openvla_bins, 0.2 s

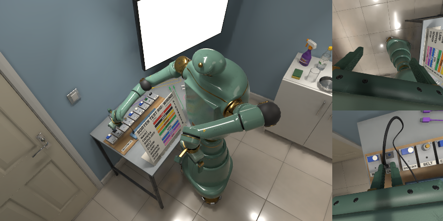R -372 113 1707, -29 37 88, 58 -66 47, 15. L 119 230 1082, 10 63 77, -54 -62 58, 110. Base. Camera 1487, -10 -63 -77

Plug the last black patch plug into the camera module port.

131 140 150 129 127 129 0 128 128 128 128 128 128 255 128 128 128
